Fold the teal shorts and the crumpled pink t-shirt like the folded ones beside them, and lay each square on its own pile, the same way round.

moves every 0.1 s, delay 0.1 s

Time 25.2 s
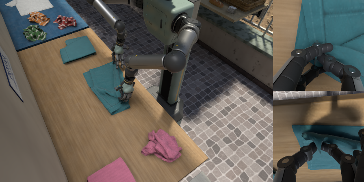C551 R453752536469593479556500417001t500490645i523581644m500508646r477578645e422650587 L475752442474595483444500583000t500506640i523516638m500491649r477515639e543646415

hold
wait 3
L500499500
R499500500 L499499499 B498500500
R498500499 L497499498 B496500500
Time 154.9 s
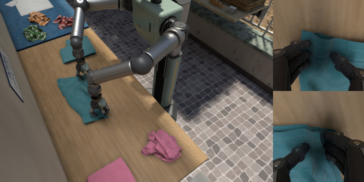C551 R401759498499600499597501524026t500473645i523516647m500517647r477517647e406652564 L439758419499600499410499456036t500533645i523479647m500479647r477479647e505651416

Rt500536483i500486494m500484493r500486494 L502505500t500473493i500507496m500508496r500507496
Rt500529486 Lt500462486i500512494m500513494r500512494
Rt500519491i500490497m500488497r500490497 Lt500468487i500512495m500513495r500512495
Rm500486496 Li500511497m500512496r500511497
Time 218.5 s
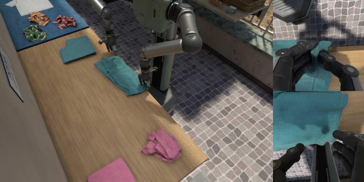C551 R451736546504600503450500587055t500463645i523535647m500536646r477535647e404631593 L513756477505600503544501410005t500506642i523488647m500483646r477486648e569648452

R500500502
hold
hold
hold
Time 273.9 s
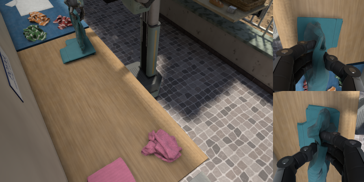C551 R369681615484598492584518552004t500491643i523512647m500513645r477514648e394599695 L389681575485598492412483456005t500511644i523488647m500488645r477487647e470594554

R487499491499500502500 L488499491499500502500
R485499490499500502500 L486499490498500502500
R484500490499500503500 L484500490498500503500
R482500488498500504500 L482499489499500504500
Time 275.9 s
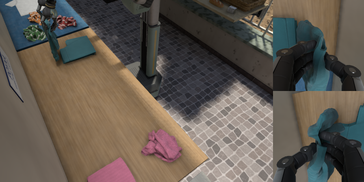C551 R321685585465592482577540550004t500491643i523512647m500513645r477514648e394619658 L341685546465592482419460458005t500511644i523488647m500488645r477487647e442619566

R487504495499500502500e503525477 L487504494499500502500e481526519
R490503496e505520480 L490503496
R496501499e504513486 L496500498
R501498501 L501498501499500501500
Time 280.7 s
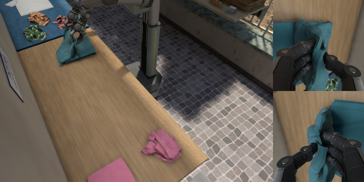C551 R355724604449582473568557546004t500491643i523512647m500513645r477514648e379627687 L376724565449582473428442462005t500511644i523488647m500488645r477487647e457628538

R516514508499500502500 L516514508499500502500e496507501
R516514507499500502500 L516514507499500502500
R514513507499500502500 L514513507499500502500
R514513507499500502500 L514513507499500502500
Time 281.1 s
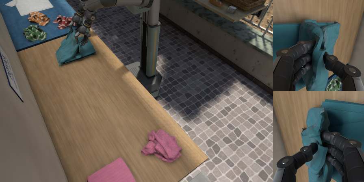C551 R361731607446580472566560545004t500491643i523512647m500513645r477514648e379630685 L382731568446580472429440463005t500511644i523488647m500488645r477487647e456631538

R513512507499501502500 L513512507499500502500
R513511507499501502500 L513511507499500502500
R513511507499500502500 L513511506499500503500
R512510506499500502500 L512510506499500503500
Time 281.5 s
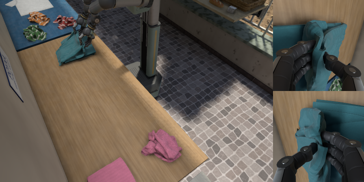C551 R367737610444578471565563544004t500491643i523512647m500513645r477514648e378634682 L387737571444578471431437464005t500511644i523488647m500488645r477487647e453635539

R511509506499500503500 L512510506499500502500
R511508505499500503500 L511508506498500502500
R510508505499500502500 L510507505
R509507505499500502500 L509507505499500502500
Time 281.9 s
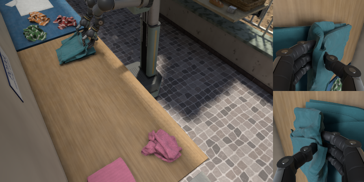C551 R371741612441575470562566543004t500491643i523512647m500513645r477514648e378638679 L392741573441575470434434465005t500511644i523488647m500488645r477487647e450638541

R509507505 L508507504
R508506503499500501500 L508506504499500501500
R504502502
L502500501500500501500
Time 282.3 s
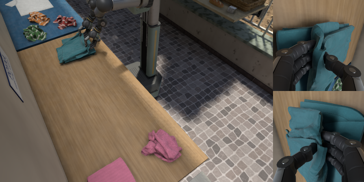C551 R374744614440573469561568542004t500491643i523512647m500513645r477514648e378641676 L395744575440573469435432466005t500511644i523488647m500488645r477487647e448641543

hold
hold
hold
hold
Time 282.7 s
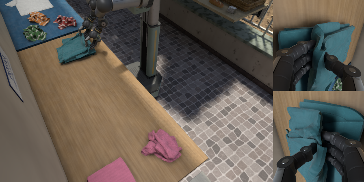C551 R374745614440573469561568542004t500491643i523512647m500513645r477514648e378641676 L395745575439573469435432466005t500511644i523488647m500488645r477487647e448642543

R501499500
R500498500 L500498501
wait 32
L501499501
Le504512492
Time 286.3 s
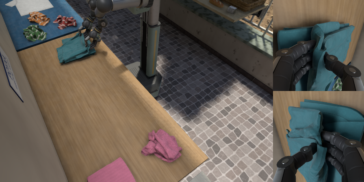C551 R374744614440573469561568542004t500491643i523512647m500513645r477514648e378641676 L394744575439573469435432466005t500511644i523488647m500488645r477487647e448642543

Re501498497 Le507519488
R502500500500500501500 L502500501m500517492e505518490
R505501501 L504501502
R507503504499500501500 L506503503499500501500
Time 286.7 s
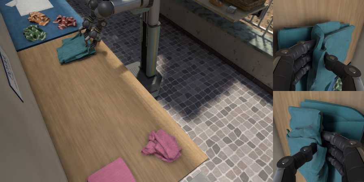C551 R374745614439573469560568542004t500491643i523512647m500513645r477514648e378641675 L395745575440573469435432466005t500511644i523488647m500488645r477487647e450647540

R508504505499500502500 L508504505499500502500
R509506506499500502500 L510505505498500503500
R510506505499500503500 L510506505498500503500
R510506505498501503500 L510506505499500503500
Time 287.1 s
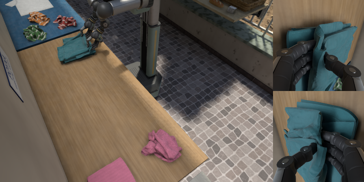C551 R377747616438571467559570541004t500491643i523512647m500513645r477514648e379643672 L398747576437571467437429467005t500511644i523488647m500488645r477487647e448650541

R510506505498501503500 L510505505499500503500e495515505
R509505504499500503500 L509505505498500502500e494516506
R507504503 L507504504499500502500e495510507
R505502503499500502500 L505503503499500502500e496506507
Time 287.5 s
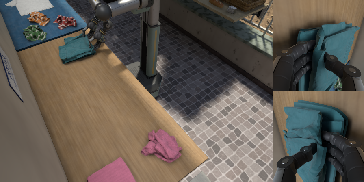C551 R381750617435568466556573539004t500491643i523512647m500513645r477514648e381648666 L401749578435568466440427469005t500511644i523488647m500488645r477487647e445656545

L504501502
Rr500498499 Li500500499
Rr500498499
Rr500497499 Lr500503499
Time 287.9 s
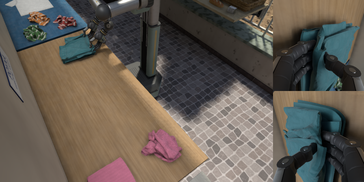C551 R381750618434567465555574539004t500491643i523512647m500513645r477513647e382650664 L402750578434567466441426469005t500511644i523488647m500488645r477488647e444657547

R502499500r500496499
Rt500501500i500501500m500500502r500500499 Lt500497499i500498500m500499502r500499500
Rt500489502i500505500m500504502r500504500 Lt500509501i500494500m500494502r500495499
Rt500484501i500509499m500508501r500509499 Lt500514501i500489500m500489502r500490499
Rt500479501i500511499m500512500r500513499 Lt500518500i500485500m500485501r500486499
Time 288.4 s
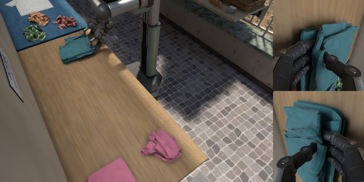C551 R381750618434567466555574539011t500486645i523515647m500515647r477514647e382650663 L402750578434567466441426469012t500515645i523486646m500486646r477486646e444657547

Rt500483500i500511500m500512500r500517500 Lt500519499i500481500m500481501r500482500
Rt500491500i500508500m500513500r500518500 Lt500510499i500481500m500481500r500482500
Rt500498500m500512500r500517501 Lt500502500i500482501m500482501r500484501
Ri500503500m500511500r500516501 Li500485501m500484501r500486501
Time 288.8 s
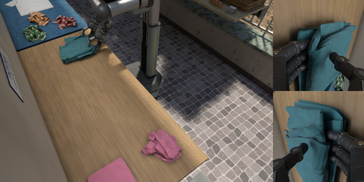C551 R381749618434566465555574538036t500470645i523525647m500524646r477523645e382650663 L401749579434566466441425469038t500532645i523476645m500476645r477475645e444657547

Rr500515502 Li500486502m500485502r500488502
Rm500508501
Rr500511502 Li500488503m500487502r500491502
R501502501m500504501r500511503 Lr500492503
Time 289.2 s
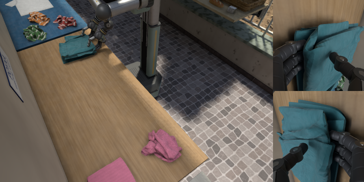C551 R382749618434567465555574538043t500470645i523528646m500530646r477530645e382649664 L402749579434567466441425469041t500530645i523471645m500471646r477469645e444656547

Rr500510503 Li500489503
Rm500503502 Li500490503m500489502r500493503
Rm500502502r500509503 Lr500494502
Lm500490502r500494502
Rm500501501r500509503 Li500490502m500491502r500494502
Li500491502r500495501
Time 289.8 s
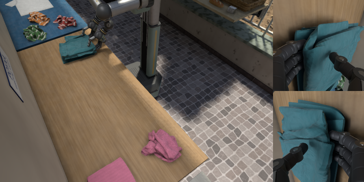C551 R382749618434567465555574538042t500470645i523528646m500530647r477528647e382649664 L402749579434567466441426469042t500530645i523471647m500470646r477470647e444656547

Rm500501501 Lm500492502r500495501
Lr500495501
Rm500501500 Lm500492502
Rm500501500 Lr500496501
Rm500501500 Lm500492502
R502502501m500500499 L503505501m500492502e495499507
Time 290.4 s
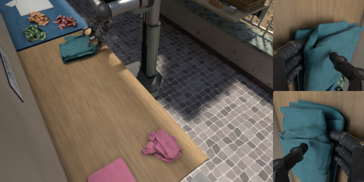C551 R382749618434567465555574538041t500470645i523528646m500529647r477528647e382649664 L402749579434567466441426469041t500530645i523472647m500471647r477471647e444656547

R500500500500500500500 L500500500500500500500e500500499
Li500490501m500492502
Rm500499500 Lr500497500
Lm500494501
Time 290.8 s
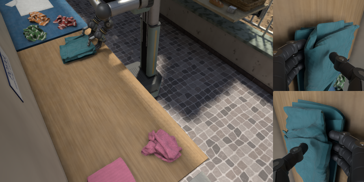C551 R382749618435567465555574538041t500470645i523528646m500529646r477526647e381649665 L402748579434567466440426469042t500530645i523470647m500470648r477470647e444656547

Rr500512501 Lr500498500
Rr500513501 Li500493501
Lm500495500r500499500
hold
R501501501r500514502 L502502500i500494500
R503499505501500499500e501494498 L507499499501500499500r500499500
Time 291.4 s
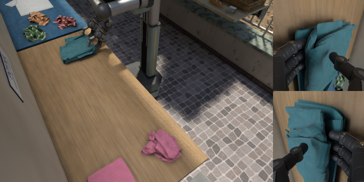C551 R382749618435567465555574538040t500470645i523528646m500528646r477527646e381649665 L402748579434567466440426469041t500530645i523471647m500471647r477470647e444656547

R505495510503500498500e502486500 L512496498502499497500e503488495
R506491513504500496500e501478505 L515492497503499495500m500496501r500501500e505476494
R505489515504501495500e497477516 L514488496503500494500i500501500m500502500e508469492
R503485516504501494500r500497499 L514484494503500493500i500505500m500505499r500502500e514464488
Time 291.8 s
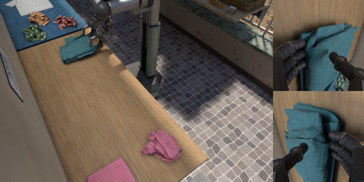C551 R383747621437571467558571540040t500470645i523528646m500528646r477536648e382643665 L406747578437571467437429467046t500530645i523466647m500467648r477470647e445650546

R501483516504500492500r500491499e489483544 L514482493504500492500i500506500e520465484
R499481514504500491500r500490499e490484551 L513481492505500491500e527471477
R498480512505500490500r500493499 L510480492505500490500e533478472
R497479508505500490500 L509480490505500490500m500501500e534483473
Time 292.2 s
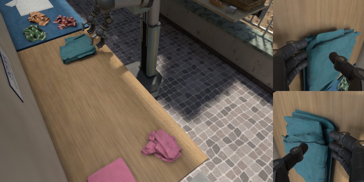C551 R383740628445579472566561544040t500470645i523528646m500528646r477532647e378634681 L411739575446579472430439463041t500530645i523471647m500471647r477472647e453635539

R496479506505500490500 L508480488505500490500
R496479505505500490500 L506479488505500490500
R495479506505500489500 L505479489506500489500
R495480505505500490500 L504480490505500490500
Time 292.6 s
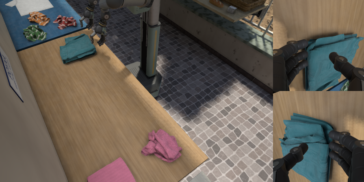C551 R381731631458588479574547548040t500470645i523528646m500528646r477528647e378627697 L415731570459589478422453459041t500530645i523472647m500472647r477472647e468628529

R495481504505500491500 L503481490505500491500
R495482503505500491500 L503483489504500491500
R496484501504500491500 L502484490504500491500
R496486500504500492500 L500485492504500492500
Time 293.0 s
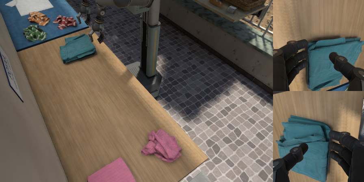C551 R379723633472595486580531551040t500470645i523528646m500528646r477528647e380622706 L417723566472595486416469456040t500530645i523472647m500472647r477472647e478624524

R496487500504500493500 L499486492503499493500
R497488500503500495500 L499489493502499494500
R498491499502500496500 L499491495502500496500
R500495500 L500495498
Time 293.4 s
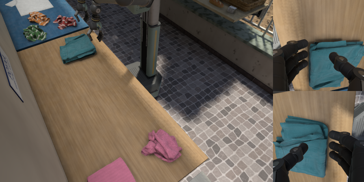C551 R378718633482598491583520553040t500470645i523528646m500528646r477528647e381620707 L416717562483598491413480454040t500530645i523472647m500472647r477472647e481622524

hold
L501500501500500500500
hold
hold
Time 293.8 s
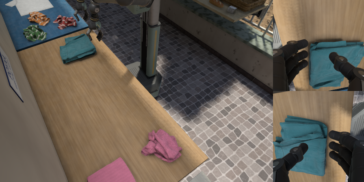C551 R377716633484598492583518553040t500470645i523528646m500528646r477528647e382620707 L416716561484598492413482454040t500530645i523472647m500472647r477472647e481621524

R501500500 B500503500
B500509501
B500515501
B501521501
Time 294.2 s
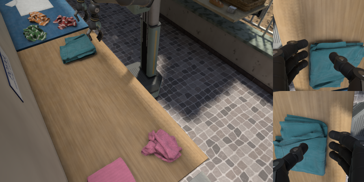C551 R378717631484598492583518553040t500470645i523528646m500528646r477528647e382620705 L417716560484598492413482454040t500530645i523472647m500472647r477472647e482621522

L503500497 B501526502
B501532502
B501537502
B502542503
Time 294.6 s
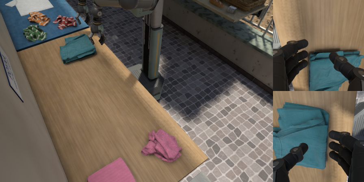C551 R385717617484598492583518554040t500470645i523528646m500528646r477528647e389620691 L424716546484598492413482454040t500530645i523472647m500472647r477472647e490622508

B502546503
B501550504
B501555504
B502559504
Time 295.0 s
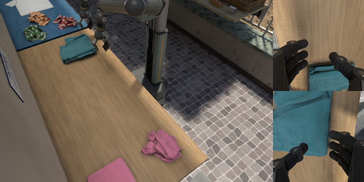C551 R395717596484598492582518555040t500470645i523528646m500528646r477528647e398620670 L435716526484598492414482453040t500530645i523472647m500472647r477472647e501622489

B502563504
B502565504
B502567505
B502569505
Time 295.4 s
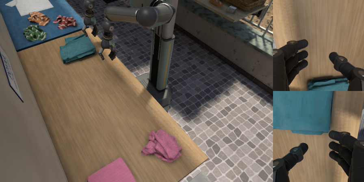C551 R408717569484598492581518556040t500470645i523528646m500528646r477528647e410620643 L449716499484598492414482451040t500530645i523472647m500472647r477472647e516622463

B502572505
B502573505
B502573505
B502573505
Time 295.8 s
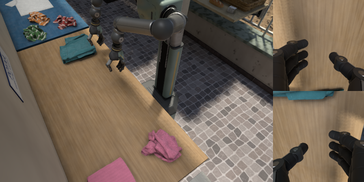C551 R422717543484598491580518557040t500470645i523528646m500528646r477528647e421620621 L464716473485598491415482450040t500530645i523472647m500472647r477472647e528622442

B503573505
B503573505
B502572505
B502571505
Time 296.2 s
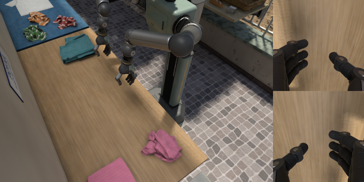C551 R438717513484598491580518558040t500470645i523528646m500528646r477528647e435620591 L480716444485598491416482449040t500530645i523472647m500472647r477472647e546622414

B502568504
B502565504
B502562504
B502559505
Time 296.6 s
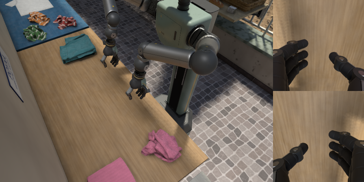C551 R453717486484598491579518559040t500470645i523528646m500528646r477528647e450620563 L497716417485598491416482448040t500530645i523472647m500472647r477472647e562622388

B502556504
B501552504
B501548503
B501543503
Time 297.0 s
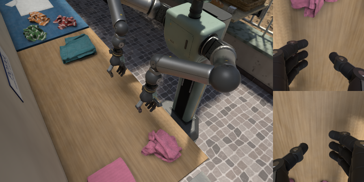C551 R465717463485598491578518560040t500470645i523528646m500528646r477528647e462620541 L510716396485598491417482447040t500530645i523472647m500472647r477472647e576622366

B502537502
B501532502
B501527502
B501522502
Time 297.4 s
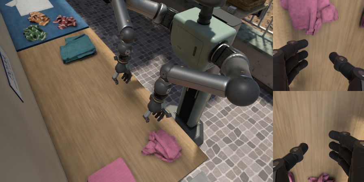C551 R474717448485598491578518561040t500470645i523528646m500528646r477528647e471620523 L519716381485598491418482446040t500530645i523472647m500472647r477472647e588622349

B501516501
B500510500
hold
hold
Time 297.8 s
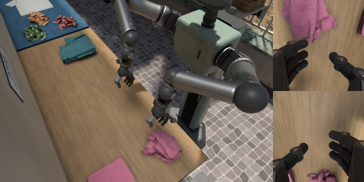C551 R477717443485598491577518561040t500470645i523528646m500528646r477528647e474620518 L522716376485598491418482446040t500530645i523472647m500472647r477472647e590622345

hold
hold
hold
hold
